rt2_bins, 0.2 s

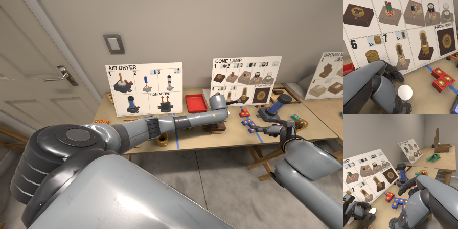R 539 -180 169, 47 56 -69, 77 -64 0, 37, tips 17 9 123, 27 83 125, 6 43 75, -13 40 66. L 695 -43 20, 15 -51 -85, -90 -42 10, 33, tips 17 -12 123, 27 -80 125, 6 -44 75, -13 -40 67. Base. Head 28 52. Camera 117 36 586, 54 29 -79, 48 -88 0

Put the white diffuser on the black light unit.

0 128 128 128 128 128 128 155 128 128 128 128 128 128 128 128 128 128 128 128 129 127 124 128 128 128 168 128 128 128 128 128 128 128 128 128 128 128 128 128 128 128 128 128
